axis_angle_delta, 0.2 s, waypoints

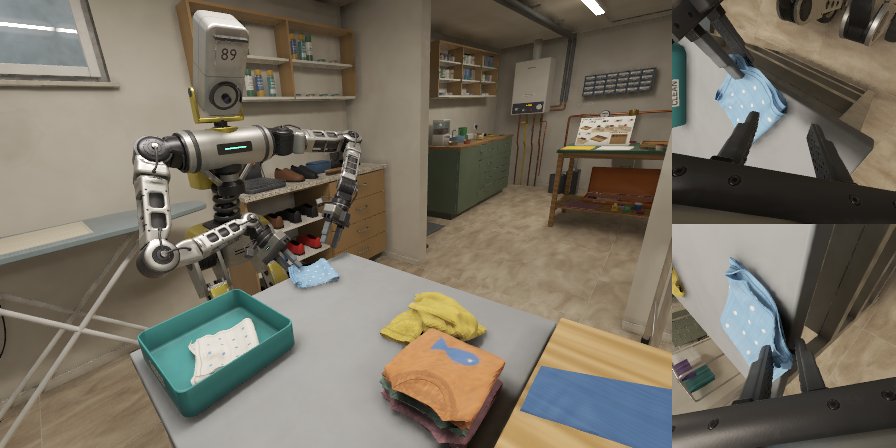R 285 47 18, 63 33 -71, -62 -33 -71, 25. L 307 184 66, 7 -57 -82, -10 81 -58, 55. Base. Camera 1044 -481 460, -69 66 -31, 71 70 -7

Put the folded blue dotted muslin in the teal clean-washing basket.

right position: -0.1 -0.1 0.0; gripper: 2.2
left position: 0.0 0.0 0.0; rotation: -0.87 0.19 -0.46 0.1
base: 0.0 0.0 0.0
